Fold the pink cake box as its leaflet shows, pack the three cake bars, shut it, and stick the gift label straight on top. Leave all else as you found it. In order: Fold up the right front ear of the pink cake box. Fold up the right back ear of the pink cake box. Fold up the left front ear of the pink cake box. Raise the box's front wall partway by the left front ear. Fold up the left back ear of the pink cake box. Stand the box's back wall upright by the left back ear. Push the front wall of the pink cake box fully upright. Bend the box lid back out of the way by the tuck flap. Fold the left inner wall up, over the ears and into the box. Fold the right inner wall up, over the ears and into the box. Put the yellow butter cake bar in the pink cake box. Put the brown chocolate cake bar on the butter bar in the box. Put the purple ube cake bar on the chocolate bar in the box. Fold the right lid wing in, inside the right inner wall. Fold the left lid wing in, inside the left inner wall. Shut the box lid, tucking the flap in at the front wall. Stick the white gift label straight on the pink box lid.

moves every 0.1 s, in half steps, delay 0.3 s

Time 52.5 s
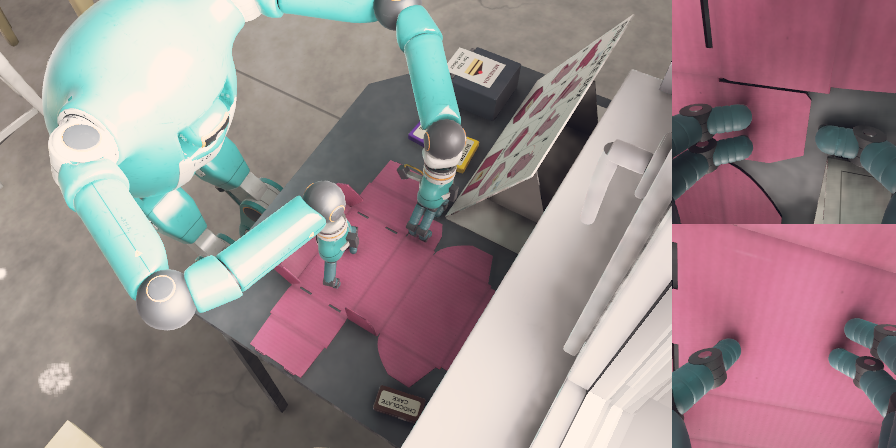C558 R470790400502600500529500596067t500461644i512549645m488540646e410725356 L516793423489598482554521582039t500529629i512472631m488472631e505721504

hold
L500504498t500501501
hold
L498504496t500501500
L497502492
L495502490
L495504490
L497504490
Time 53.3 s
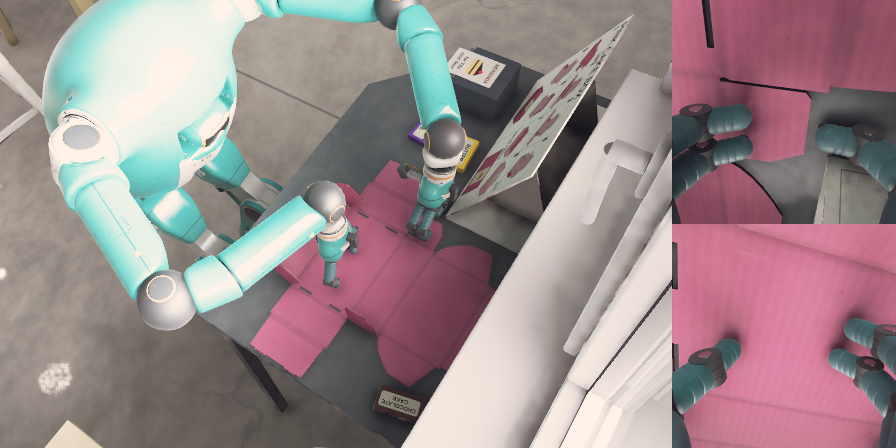C558 R470790400501600500529500596067t500460644i512549645m488540646e410725356 L516792423489598482554521582040t500529630i512472631m488472631e505721504

L497502490
L497502490
L502504500
Lt500497500
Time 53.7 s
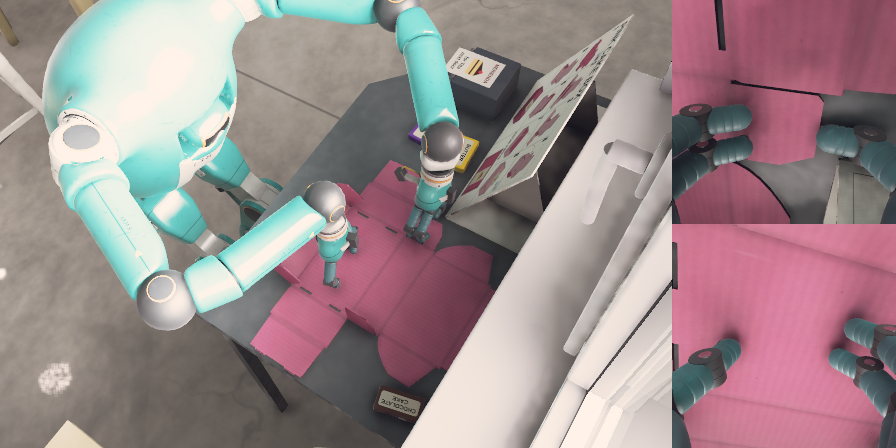C558 R470790400502600500529500596067t500460644i512549645m488540646e410725356 L515792421489598483554521582041t500530630i512472631m488472631e504721502

hold
hold
hold
hold
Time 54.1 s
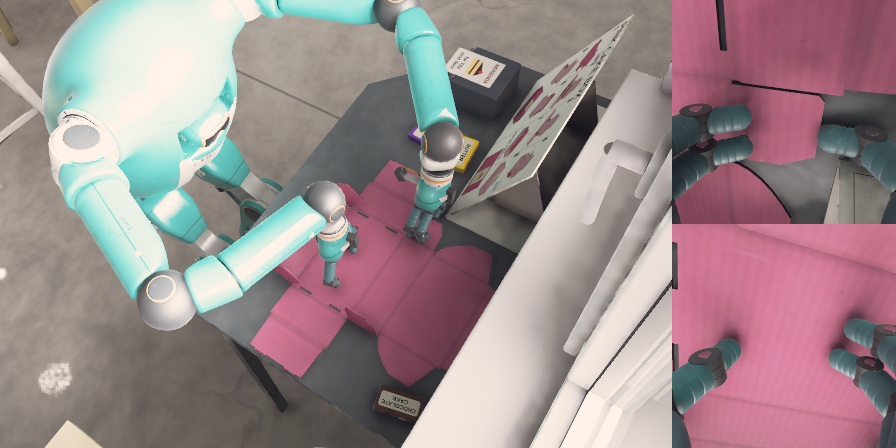C558 R470790400501600500529500596067t500460644i512549645m488540646e410725356 L515792421489598482554521582040t500529630i512472631m488472631e504721503

L500502494t500498500
L501502492
L501496492498500502500
L501490492t500498499
L499482492496500504500
L497476492
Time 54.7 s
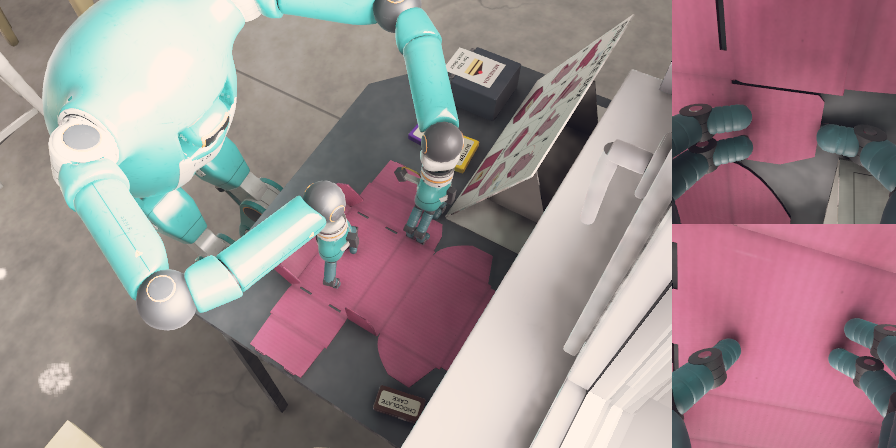C558 R470790400501600500529500596067t500460644i512549645m488540646e410725356 L515792421489598482554521582041t500530630i512472631m488472631e504721503

L495472488t500496498
L493470483t500495498
L490470479
L490472479
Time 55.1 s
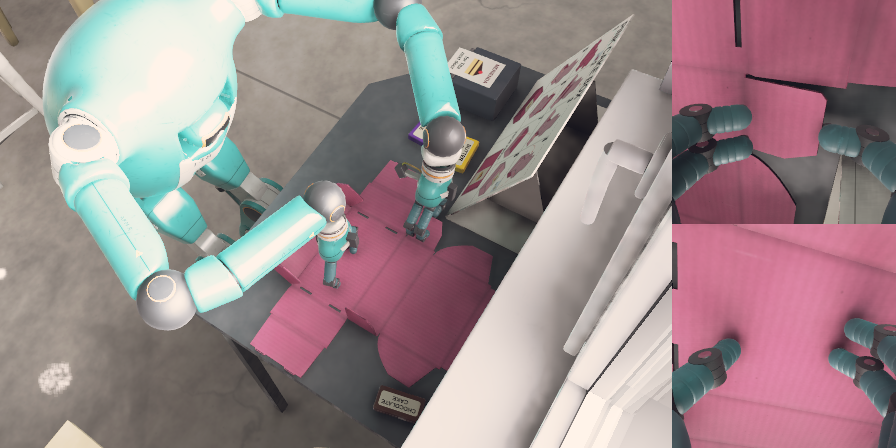C558 R470790400501600500529500596067t500460644i512549645m488540645e410725356 L514787420487597481553523581042t500531630i512472631m488472631e505720503

L498484494t500495499
L511500513
L520522526t500500501
L518538523t500502501
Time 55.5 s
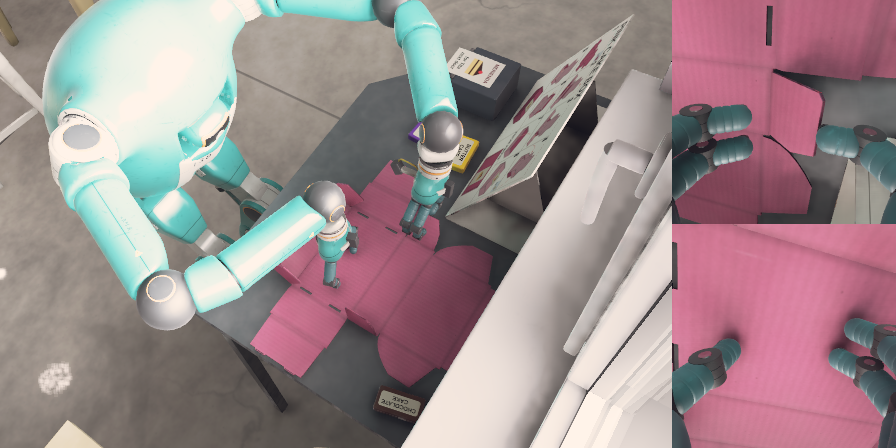C558 R470790400502600500529500596067t500461644i512549645m488540646e410725356 L513781418487597480554523581038t500527628i512472631m488472631e504717502

L511548511t500503501e501516508
L502546498
L490530479
L481510466
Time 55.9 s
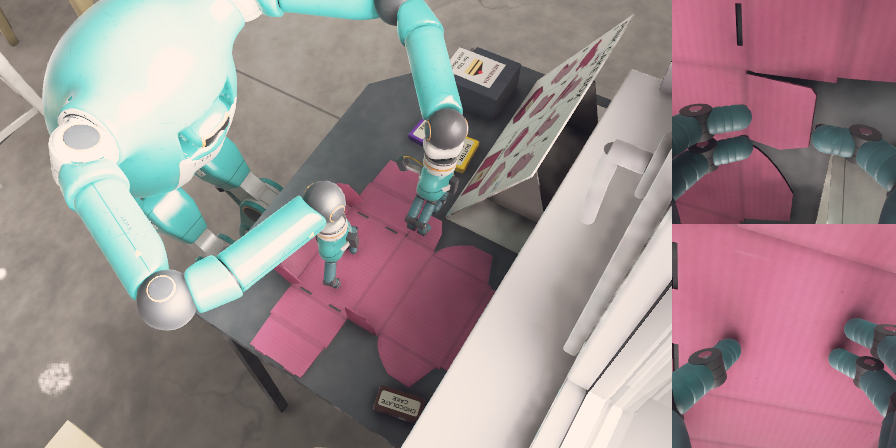C558 R470790400501600500529500596067t500461644i512549645m488540646e410725356 L516788422487597480553524581038t500528629i512472631m488472631e505720505

L481486464496500502500
L484470471494500504500
L486462475494500504500
L484464473496500504500
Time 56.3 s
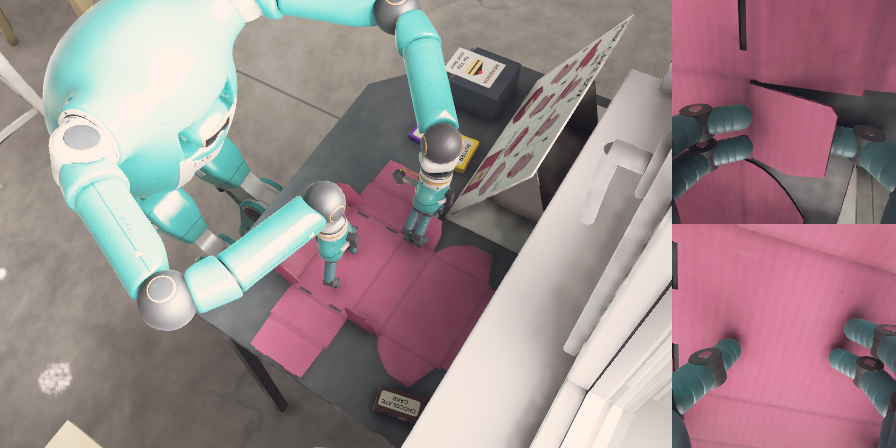C558 R470790400501600500529500596067t500461644i512549645m488540646e410725356 L513791418487597480554524581040t500529629i512472631m488472631e504722502

L481468464496500504500
L475474458496500504500
L472488454496500504500e489492467
L472502452496500504500
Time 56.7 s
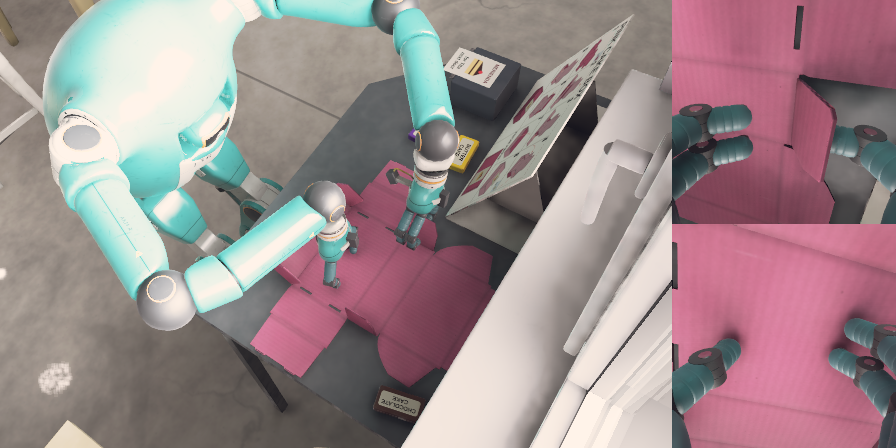C558 R470790400501600500529500596067t500460644i512549645m488540645e410725356 L508783411484596475553529580040t500530630i512472631m488472631e503719498

L474514454496500504500t500498500
L475526460496500504500
L482530469496500502500
L488532477496500502500
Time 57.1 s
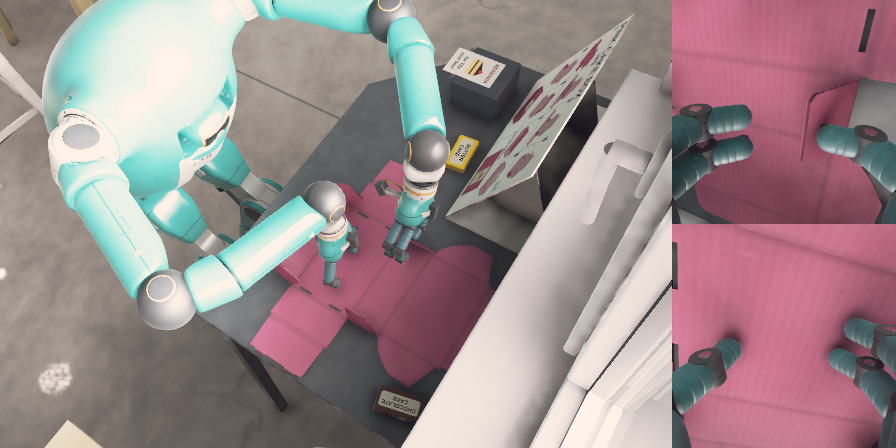C558 R470790400501600500529500596067t500460644i512549645m488540645e410725356 L503781403482594473552533579040t500530630i512472631m488472631e501719493

L493528483
L497522490498500502500
L500514494
Lt500501500
